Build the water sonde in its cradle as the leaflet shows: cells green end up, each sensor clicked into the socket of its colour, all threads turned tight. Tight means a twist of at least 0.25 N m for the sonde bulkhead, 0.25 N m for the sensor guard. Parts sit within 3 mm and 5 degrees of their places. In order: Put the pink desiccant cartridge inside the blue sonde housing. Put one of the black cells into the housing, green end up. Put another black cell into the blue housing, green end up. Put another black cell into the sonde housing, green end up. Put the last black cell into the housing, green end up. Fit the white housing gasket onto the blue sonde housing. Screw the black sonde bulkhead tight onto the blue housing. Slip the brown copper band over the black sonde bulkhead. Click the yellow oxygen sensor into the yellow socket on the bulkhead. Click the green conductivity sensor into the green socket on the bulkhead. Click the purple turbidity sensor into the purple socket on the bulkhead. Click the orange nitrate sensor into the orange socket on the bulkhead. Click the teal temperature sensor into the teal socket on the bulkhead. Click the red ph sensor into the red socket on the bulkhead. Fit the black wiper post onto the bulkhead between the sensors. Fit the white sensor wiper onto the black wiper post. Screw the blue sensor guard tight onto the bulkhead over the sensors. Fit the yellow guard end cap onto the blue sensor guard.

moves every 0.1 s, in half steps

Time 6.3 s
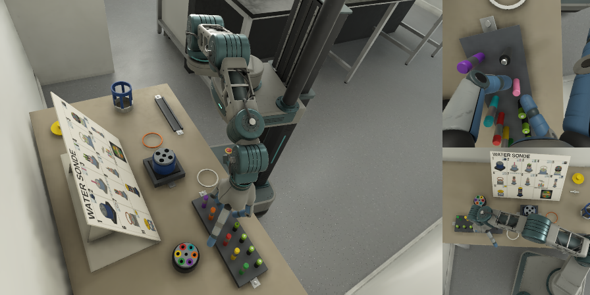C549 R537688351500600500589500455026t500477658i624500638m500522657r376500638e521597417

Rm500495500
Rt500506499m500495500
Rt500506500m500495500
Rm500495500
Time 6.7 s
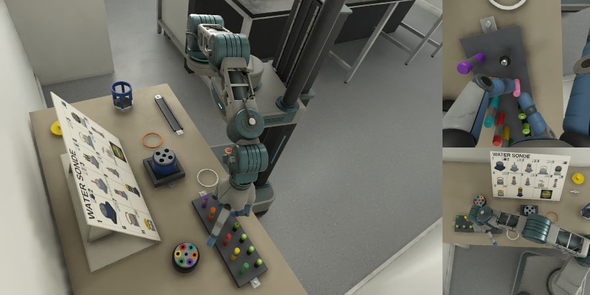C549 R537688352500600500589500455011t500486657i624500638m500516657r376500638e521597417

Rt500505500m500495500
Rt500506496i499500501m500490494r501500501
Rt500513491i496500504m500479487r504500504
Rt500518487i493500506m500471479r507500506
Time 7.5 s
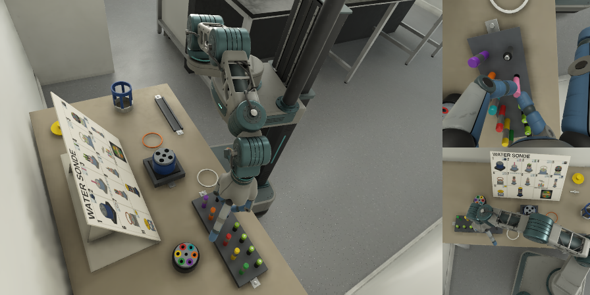C549 R536680352500600500590500456006t500489656i615500646m500513656r385500646e520592419

R447406542500492500500i494500504r506500504
R431414555500492500500i493500505r507500505
R418428564503492499500
R410442568503490499500
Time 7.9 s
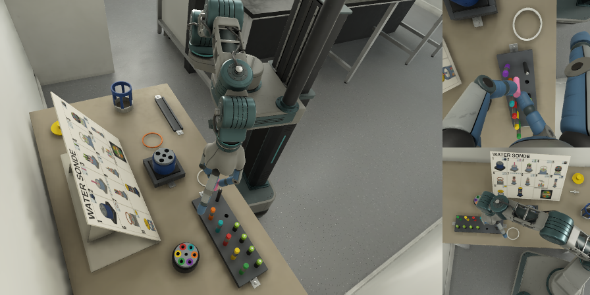C549 R522662363500600499592500461006t500489656i607500651m500513656r393500651e514580433

R405454572502490501500i501500499r499500500
R405462577502490501500i503500498r497500498
R403474576500490500500e473472571
R401488576500490500500e475482565
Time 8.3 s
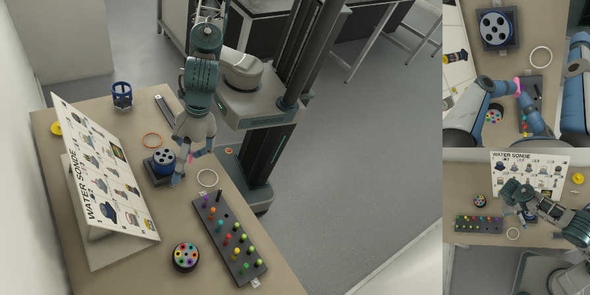C549 R501653379500600499595499468006t500489656i608500651m500513656r392500651e507572449

R407508573502492501500e480490554
R422530561502494501500
R444544542502494501500
R471548522
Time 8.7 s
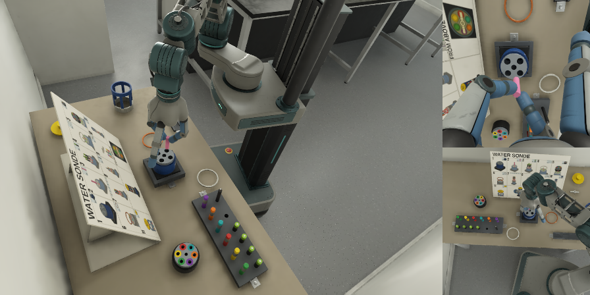C549 R484659392500600500597500474006t500489656i609500650m500513656r391500650e503571458

R490536508
R497516501500500500500
R500504500
hold
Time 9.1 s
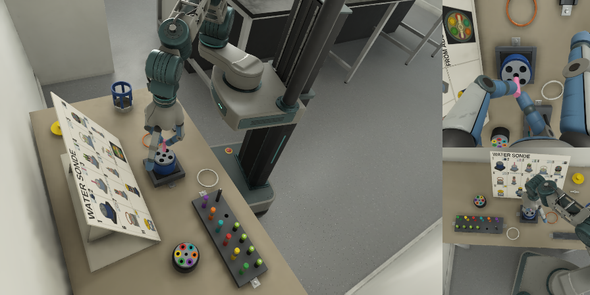C549 R483663393500600500597500474006t500489656i609500650m500513656r391500650e502572457

hold
R500502500
R500506500
R500510500
R501512498
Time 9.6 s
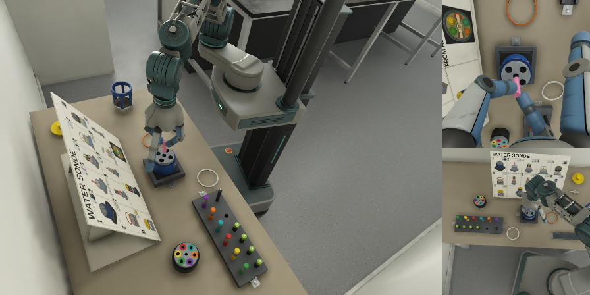C549 R483665393500600500597500474006t500489656i609500650m500513656r391500650e502573457

R501512498
R501510498
R500510500
R500512500
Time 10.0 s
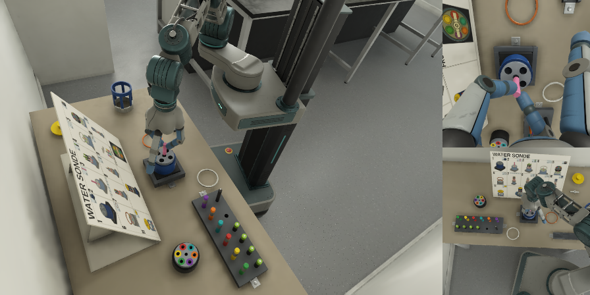C549 R483667392500600500597500474006t500489656i609500650m500513656r391500650e502573456

R498512499
R500512500
R500510500
R500510500
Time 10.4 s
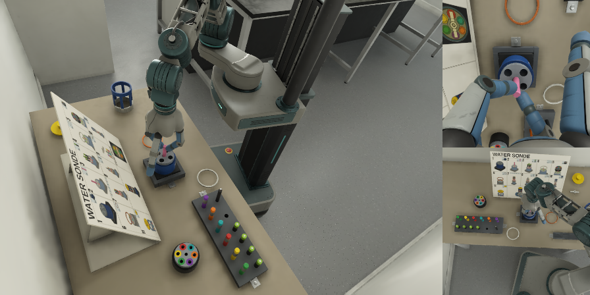C549 R483670392500600500597500474006t500489656i609500650m500513656r391500650e501574455

R500510500
R500512500
R500512500
R500512500
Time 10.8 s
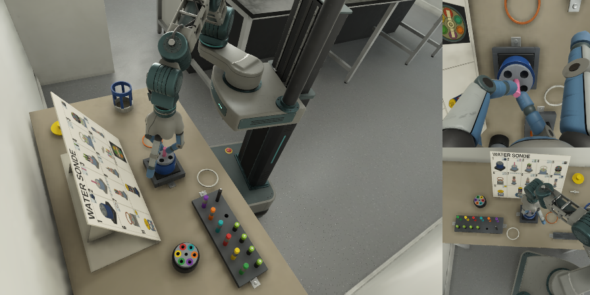C549 R483672392500600500597500474006t500489656i609500650m500513656r391500650e501575455

R500512500
R500512500
R500510500
R500510500
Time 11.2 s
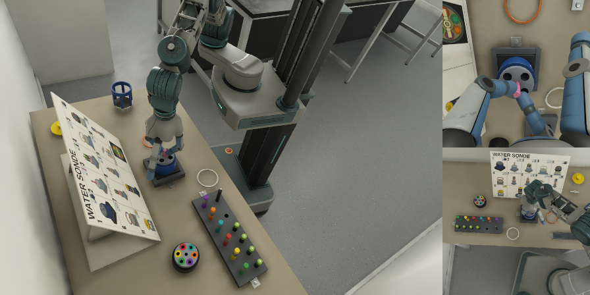C549 R483675392500600500597500474006t500489656i609500650m500513656r391500650e501576454

R500510500
R500512500
R500512500
R500508500
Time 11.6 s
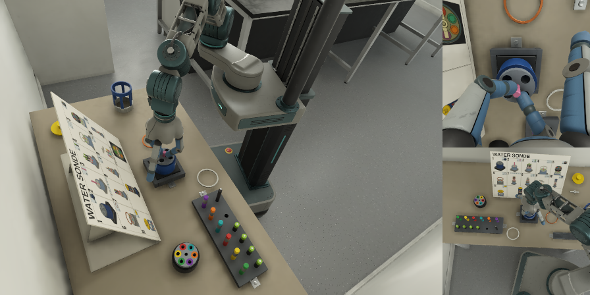C549 R483677392500600500597500474006t500489656i609500650m500513656r391500650e501577453

R500504500
hold
hold
Rt500512494m500480488
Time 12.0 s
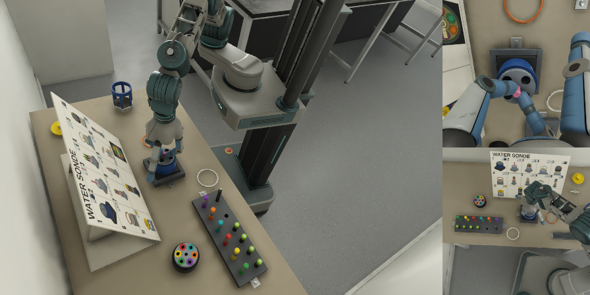C549 R483678392500600500597500474006t500489656i609500650m500513656r391500650e501577453

Rt500503498m500494497
Rt500499500m500501500
R500496500t500497500m500504500
R500476500t500494500i501500499m500506500r499500499e505496510
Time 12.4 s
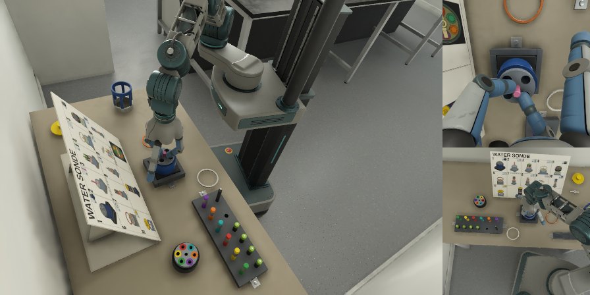C549 R483677392500600500597500474011t500486657i609500650m500516657r391500650e501577453

R502454497t500491500i508500494m500508500r492500494
R520450480i507500495m500506500r493500495
R540460457i506500495r494500495
R564474432500502500500t500499501i506500495r494500495
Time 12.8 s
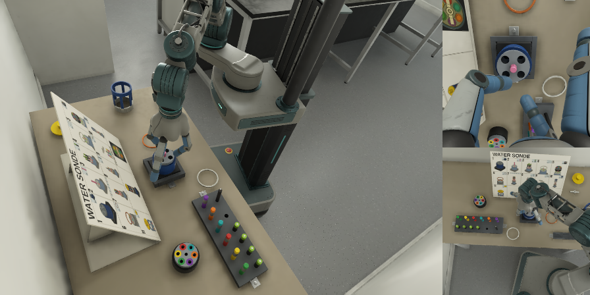C549 R487668388500600500597500474026t500478657i615500646m500522657r385500646e503575453

R582484415500504500500i506500495m500500501r494500495
R590494406500504500500i506500495r494500495e525532425
R592500402500504500500i505500495r495500495
R593504405500504500500i504500496
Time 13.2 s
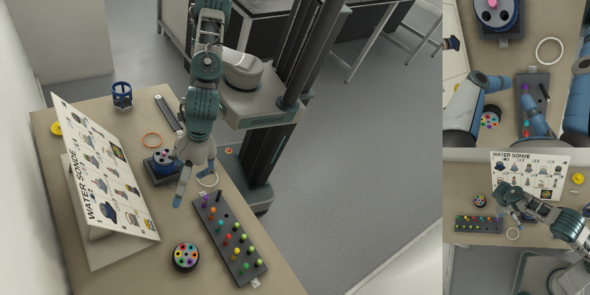C549 R509666366500600500596500471026t500478658i622500640m500522658r378500640e508580438

R591506404500504500500
R591510404500504500500t500499500
R592512407498504499500r499500499e537544410
R592516407498504499500e542546410
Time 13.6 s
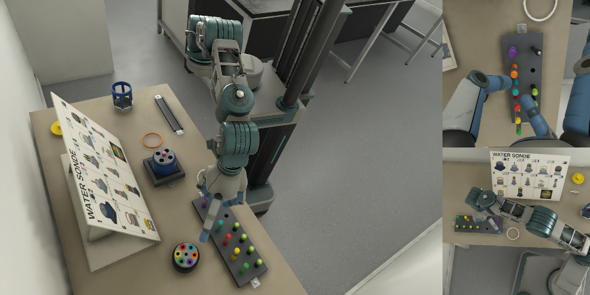C549 R529668346500600501595500468026t500477658i624500638m500522658r376500639e515589417

R590518406497504501500e550548408
R591522404497504501500
R592526407498504499500
R585532412498504499500
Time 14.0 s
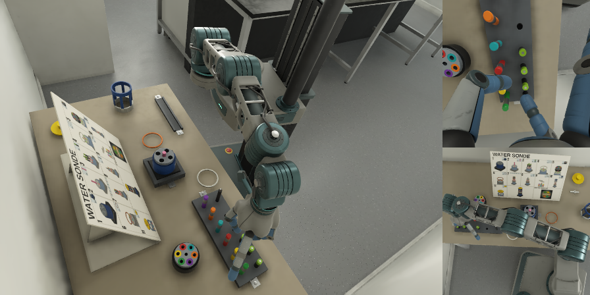C549 R548673325500600501593500464027t500477658i624500638m500522658r376500638e527599396

R576538423
R554546447497502501500
R531550467
R510552485e512534489
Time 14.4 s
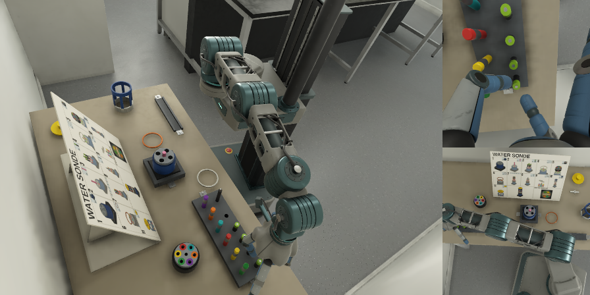C549 R559683315500600501593500463027t500477658i624500638m500522658r376500638e538607384

R502548494e502532497
R500530500
hold
hold
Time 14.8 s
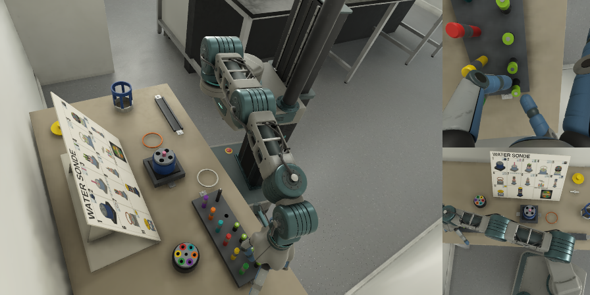C549 R559689315500600500593500463027t500477658i624500638m500522658r376500638e538612383

hold
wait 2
Rt500505500m500494500
R497500501
Rt500506500m500494500
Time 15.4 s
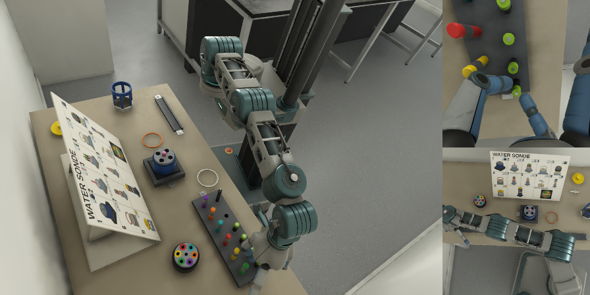C549 R558689315500600500593500463020t500480658i624500638m500519658r376500638e538612383

Rt500506500m500494500
Rt500506500m500494500
Rt500506500m500494500
Rt500504497m500493496
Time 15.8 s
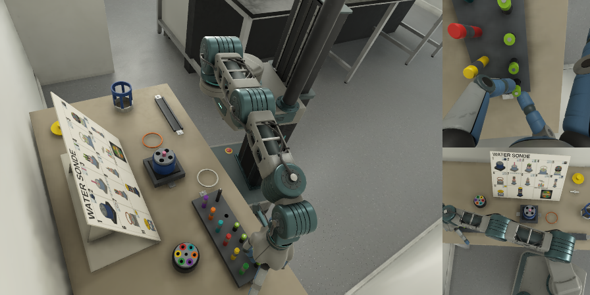C549 R558689315500600500593500463011t500486659i624500638m500515659r376500638e538612383

Rt500511493i497500502m500481488r503500503
R500502500t500517488i494500505m500471480r506500506
Rt500519488i493500506m500471479r507500506
R500484500i493500505m500471480r508500506
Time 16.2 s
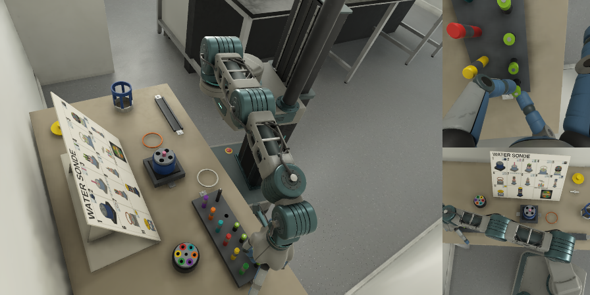C549 R558689315500600500593500463008t500487656i619500642m500513657r381500642e538612383

R499456502i493500505r507500506
R489434514i493500505r507500505
R470422535500498500500t500518490i493500505r507500505
R450424558i493500505r506500504
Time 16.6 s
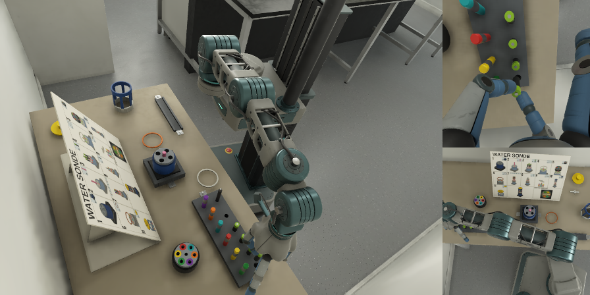C549 R556677318500600500593500464008t500487656i611500648m500513657r389500649e535604387

R433436578500496500500i493500504r506500504e443452577
R423450589i493500504r505500503e440456589
R417460594503496499500i492500504e441448595
R416466596503494499500i492500504e446452594
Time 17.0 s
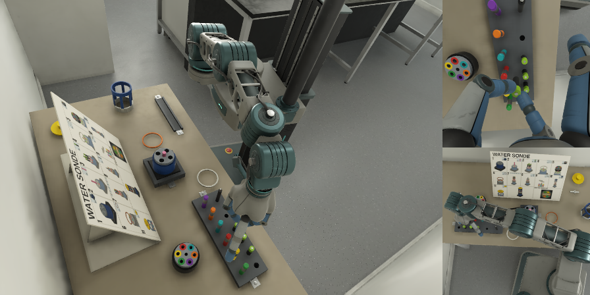C549 R542666333500600499594500465008t500487657i604500652m500513657r394500652e522593406

R416472596r502500501
R415476598503496499500
R415480598503496499500r502500501
R415484598502496501500
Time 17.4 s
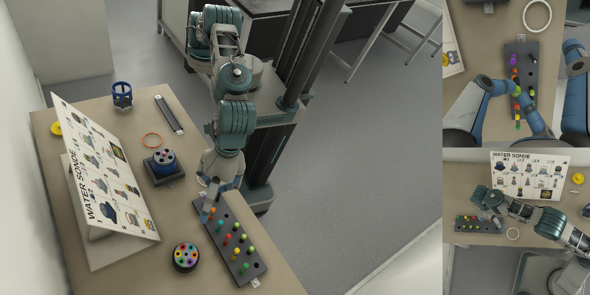C549 R521660356500600499595499469008t500487657i598500656m500513657r397500653e513583428

R414488599502494501500r502500501
R414490599
R415494598503496499500e479470587
R416500596r502500501e484478580
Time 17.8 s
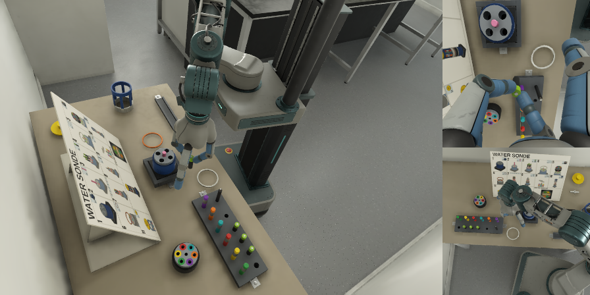C549 R502658377500600499596500472008t500487657i598500656m500513657r398500654e507574448

R417506594500496500500
R428514582500496500500
R443524566
R463532543
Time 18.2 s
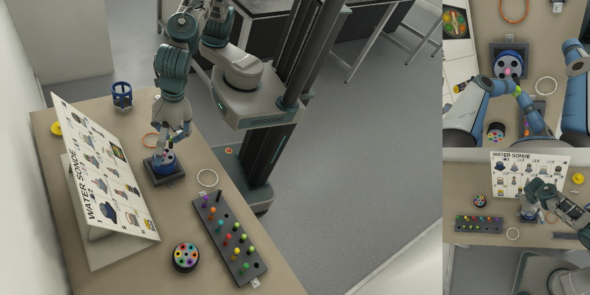C549 R487661395500600499597499474008t500487657i598500656m500513657r400500655e504570461

R482538520
R495532504
R500518500
hold
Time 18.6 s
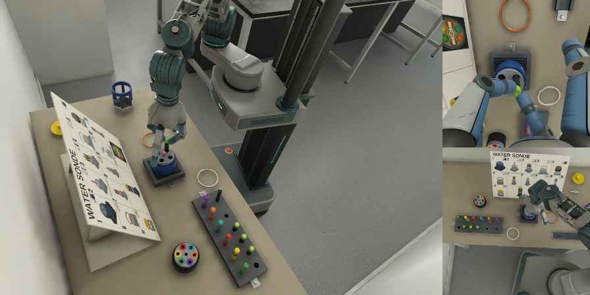C549 R484667398500600500597500474008t500487657i598500656m500513657r400500655e504572461

hold
hold
R499502497
R499506497
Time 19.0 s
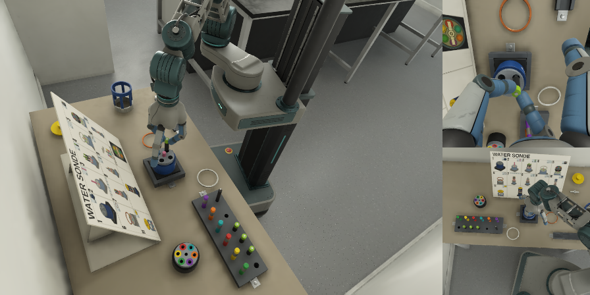C549 R485667397500600500597500474008t500487657i598500656m500513657r400500655e504572460

R501510498
R501510498
R501512498
R500512500
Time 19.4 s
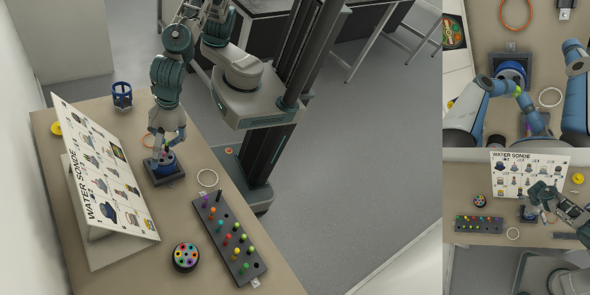C549 R485669397500600500597500474008t500487657i598500656m500513657r400500655e503572459

R500500500
hold
hold
hold
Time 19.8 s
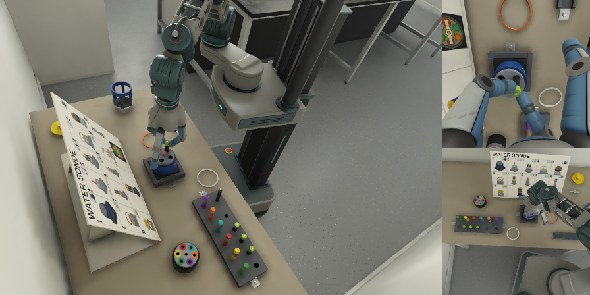C549 R485669397500600500597500474008t500487657i598500656m500513657r400500655e503572459

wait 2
R500500500
R500492500
R500484500
R499486502
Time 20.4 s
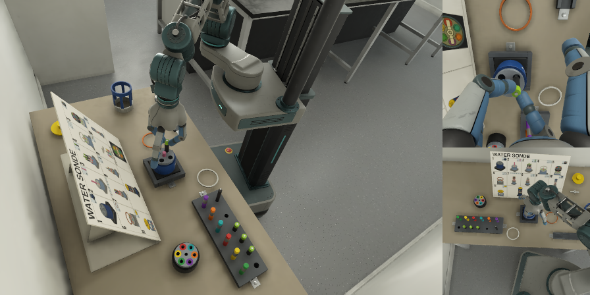C549 R485668397500600500597500474008t500487657i598500656m500513657r400500655e503572460

hold
hold
hold
R500502500
R502506501
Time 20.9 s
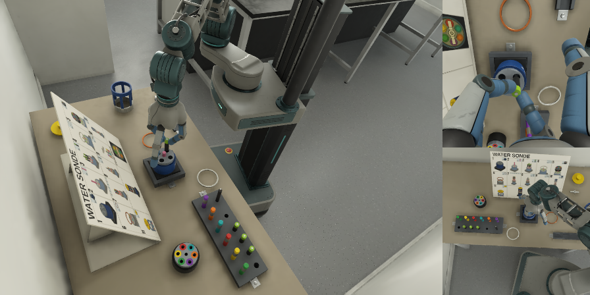C549 R485667397500600500597500474008t500487657i598500656m500513657r400500655e503571460

R502510501
R500512500
R500512500
R500512500
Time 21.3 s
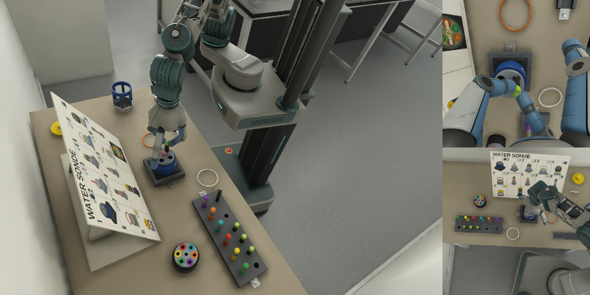C549 R485669397500600500597500474008t500487657i598500656m500513657r400500655e503572459

R500512500
R500510500
R500510500
R500510500
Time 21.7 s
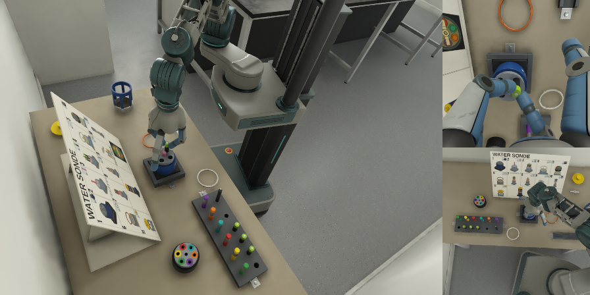C549 R485672397500600500597500474008t500487657i598500656m500513657r400500655e503573459

R500512500
R500512500
R500512500
R500510500
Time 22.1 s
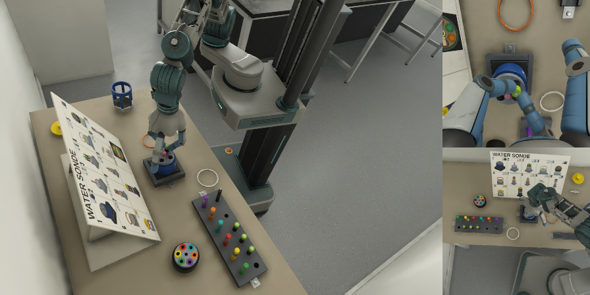C549 R485675397500600500597500474008t500487657i598500656m500513657r400500655e503574458

R500510500
R500510500
R500512500
R500510500
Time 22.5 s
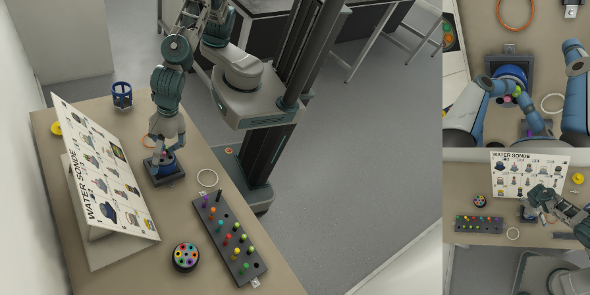C549 R485677397500600500597500474008t500487657i598500656m500513657r400500655e502575457

hold
hold
R500500500500498500500t500516491m500473482r501500500
Rt500507496m500487493
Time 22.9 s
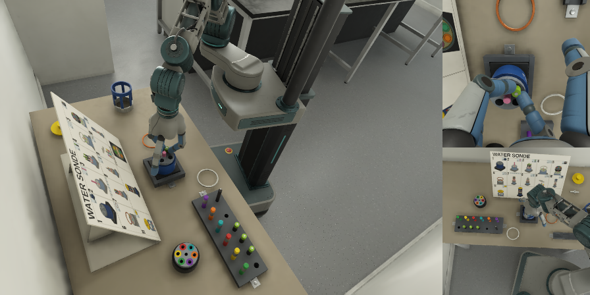C549 R485678397500600500597500475008t500487657i598500656m500513657r400500655e502575457

Rt500499500m500501500r499500500
R500496500t500498500m500503500r499500500
R500476500t500496500m500505500
R505454496t500492500i510500495m500508500r491500495
